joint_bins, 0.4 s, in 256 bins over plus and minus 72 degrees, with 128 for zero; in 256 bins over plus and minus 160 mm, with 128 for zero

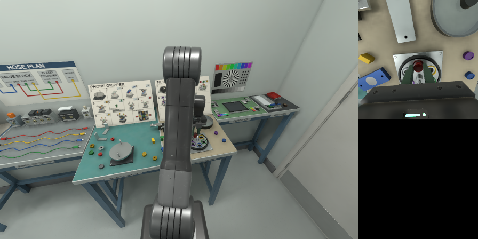R joints 11 41 87 0 52 -19, 536 -161 49, 0 0 -100, 13 -99 0, 24. Torso joints 446. Base. Camera -82 -8 648, 79 -6 -62, -8 -100 0

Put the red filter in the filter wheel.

128 129 128 128 127 128 0 128 128 128 128
